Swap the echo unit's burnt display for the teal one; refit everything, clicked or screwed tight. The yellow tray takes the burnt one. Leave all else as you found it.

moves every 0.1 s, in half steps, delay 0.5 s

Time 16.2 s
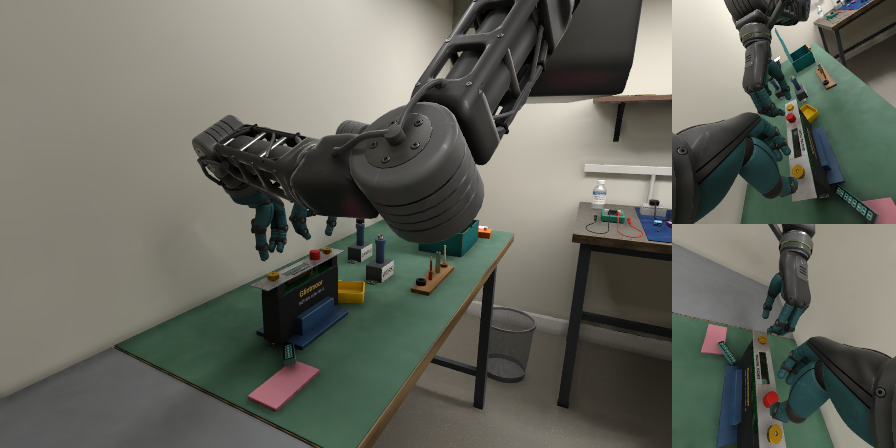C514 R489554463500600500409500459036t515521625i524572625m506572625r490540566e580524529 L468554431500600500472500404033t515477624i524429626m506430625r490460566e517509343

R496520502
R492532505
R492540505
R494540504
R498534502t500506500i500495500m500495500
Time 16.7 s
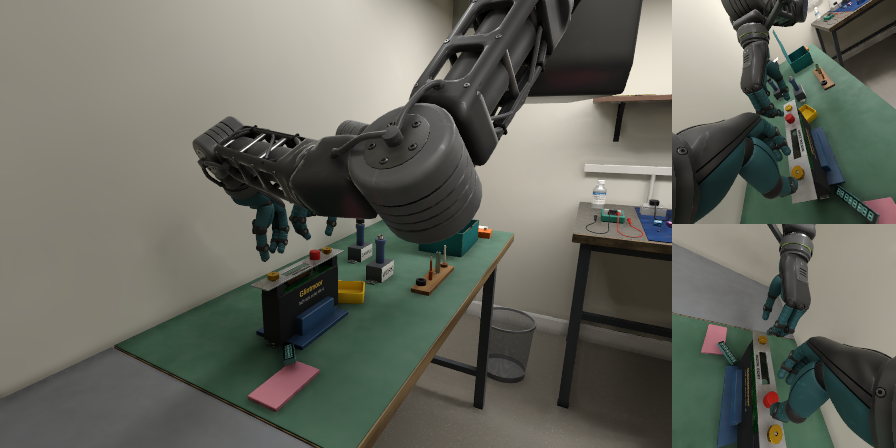C514 R489554463500600500409500459036t515521625i524572625m506572625r490540566e580524529 L469554432500600500470500405033t515477624i524429626m506430625r490460566e517509343

R498526500
R500522500t500506500i500495500m500495500
R500512500t500506500i500495500m500495500
Rt500505500i500495500m500495500
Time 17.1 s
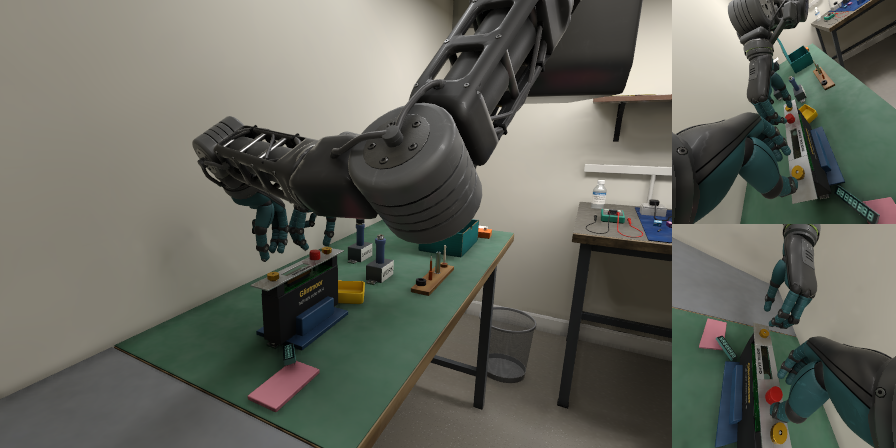C514 R487561464500600500409500459036t515521625i524572625m506572625r490540566e580525529 L468554432500600500470500405033t515477624i524429626m506430625r490460566e517509343

Rt500505500i500494500m500495500
Rt500501500i500499500m500495500
Rt500503499i500498499m500499499
Rt501515496i499493498m500495498r500500499
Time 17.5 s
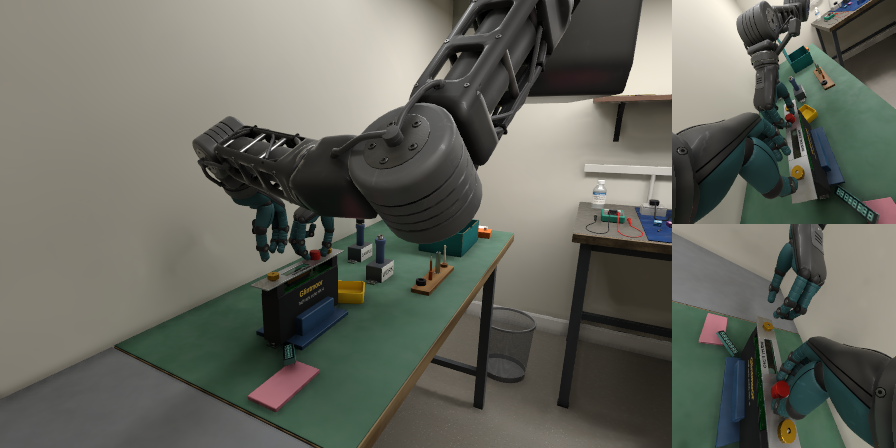C514 R487567464500600500409500459024t515528625i524567626m506566625r490540566e581525528 L468554431500600500470500405033t515477624i524429626m506430625r490460566e517509343

Rt502524492i498488497m500491496r500500497
Rt503525491i498488496m500490495
Ri498487496r500500497
R500500498m499490496r500500497
R500498498r500500497
R500496498r500500497
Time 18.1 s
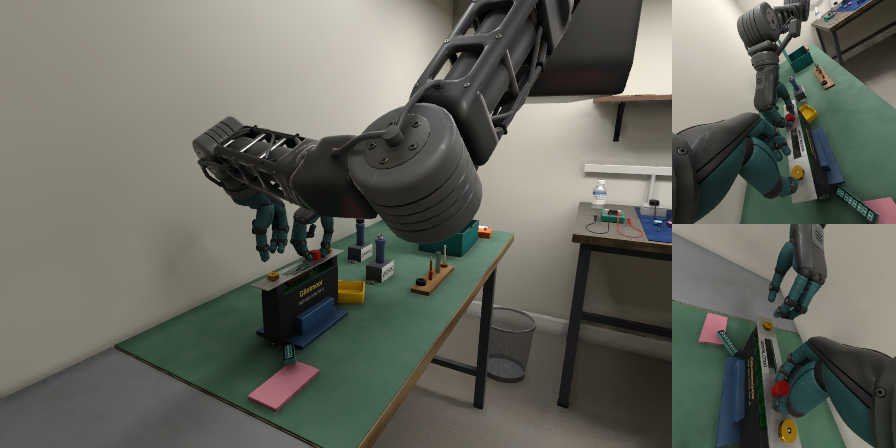C514 R487567464500600500409500459018t515529625i524563626m506562626r490540566e581525528 L468554431500600500470500405033t515477624i524429626m506430625r490460566e517509343

R500494498
R500492498t504526490i497485495m500489495r500501497
R500490498t505529489i497484494m500488494
R498488498t505531487i497482493m500486493r500501498
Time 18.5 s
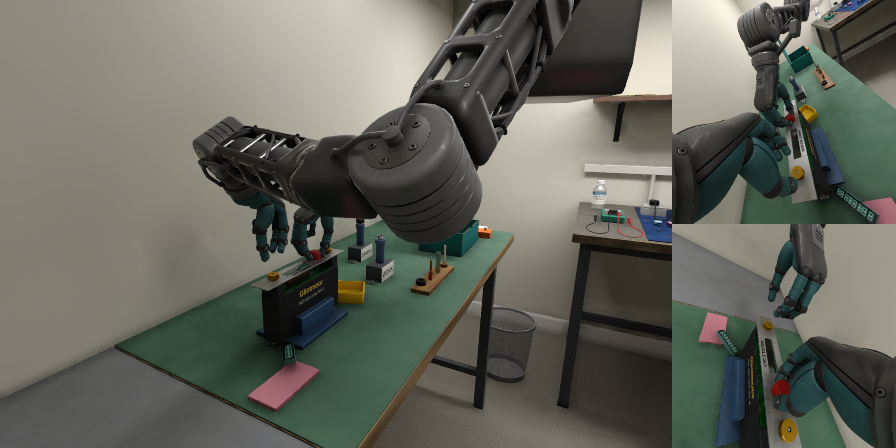C514 R487567464500600500409500459014t514532624i524562626m506560625r490540562e582525528 L469554432500600500470500405033t515477624i524429626m506430625r490460566e517509343

R498486498r500501499
R498482498r500501499
R500484498r500501499
R500486498
